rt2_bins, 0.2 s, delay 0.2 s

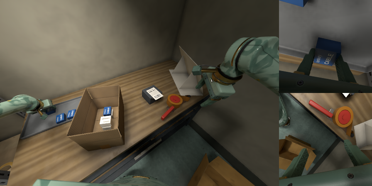R 425 -254 282, 27 -1 -96, 96 0 27, 80. L 481 665 29, 41 29 -86, -57 82 0, 44. Base. Head 3 45. Camera 127 5 580, 71 4 -71, 5 -100 0

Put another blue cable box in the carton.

0 128 128 128 128 128 128 69 120 122 153 128 128 128 176 128 128 128 128 128
